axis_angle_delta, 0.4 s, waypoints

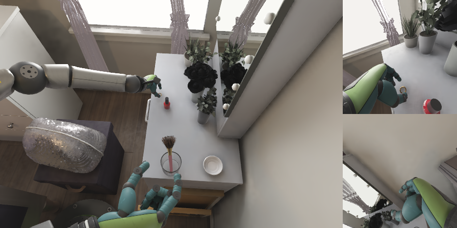R 558 -104 429, 74 61 -27, 63 -77 -1, 34, tips 15 13 124, 15 80 125, 6 44 74, -10 40 66, -21 39 59. L 778 338 26, 32 -24 -92, -60 -80 1, 21, tips 15 -22 124, 15 -72 125, 6 -44 74, -10 -40 66, -22 -39 60. Camera 526 -188 824, 26 42 -87, 86 -51 2

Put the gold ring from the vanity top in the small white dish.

right position: 0.0 0.0 0.0; thumb: 0.0 0.0 0.0; index: 0.0 0.0 0.0; middle: 0.0 0.0 0.0; ring: 0.0 0.0 0.0; little: -0.1 0.0 0.0
left position: -0.2 -0.2 -1.0; thumb: 0.0 0.0 0.0; index: 0.0 0.0 0.0; middle: 0.0 0.0 -0.1; ring: 0.0 0.0 -0.1; little: 0.0 0.0 0.0
